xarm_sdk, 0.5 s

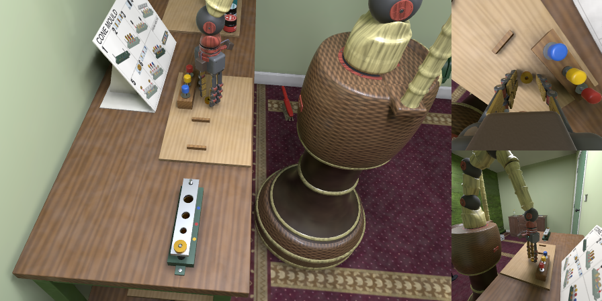R 517 -18 44, 1 0 -100, 72 -70 0, 45. Base. Camera 487 881 835, -3 -64 -77, -100 -1 5
arm.set_servo_cartesian([516.5, -17.9, 44.2, 179.8, -0.3, 46.0])
arm.set_gripper_position(291)
base.move(0.0, 0.0, 0.0)

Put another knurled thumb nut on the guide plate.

arm.set_servo_cartesian([517.0, -18.2, 35.7, 179.7, -0.5, 46.0])
arm.set_gripper_position(124)
